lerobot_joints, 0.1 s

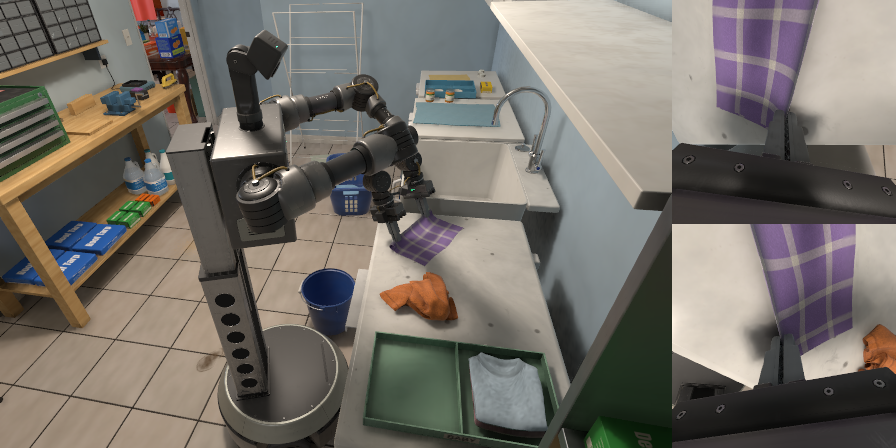R joints 99 -21 -123 91 -77 0 161, 466 -1 880, 27 -32 -91, 58 -70 42, 2. L joints 96 23 -122 94 -37 -5 20, 606 115 880, 27 -32 -91, -58 70 -42, 2. Torso joints 745. Base. Camera 142 -1031 1713, 9 81 -58, 99 -15 -4
{"right_j1.pos": 99.4, "right_j2.pos": -20.8, "right_j3.pos": -122.7, "right_j4.pos": 91.3, "right_j5.pos": -77.5, "right_j6.pos": -0.1, "right_j7.pos": 160.5, "right_grip.pos": 2, "left_j1.pos": 96.4, "left_j2.pos": 23.0, "left_j3.pos": -122.2, "left_j4.pos": 93.6, "left_j5.pos": -36.8, "left_j6.pos": -4.7, "left_j7.pos": 19.9, "left_grip.pos": 2, "t1.pos": 745.3, "forward.pos": 0.0, "left.pos": 0.0, "turn_left.pos": 0.0}

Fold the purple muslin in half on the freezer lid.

{"right_j1.pos": 98.7, "right_j2.pos": -21.7, "right_j3.pos": -122.8, "right_j4.pos": 90.8, "right_j5.pos": -77.6, "right_j6.pos": -0.3, "right_j7.pos": 161.1, "right_grip.pos": 0, "left_j1.pos": 95.8, "left_j2.pos": 24.1, "left_j3.pos": -122.4, "left_j4.pos": 94.5, "left_j5.pos": -36.2, "left_j6.pos": -5.5, "left_j7.pos": 19.3, "left_grip.pos": 0, "t1.pos": 745.4, "forward.pos": 0.0, "left.pos": 0.0, "turn_left.pos": 0.0}
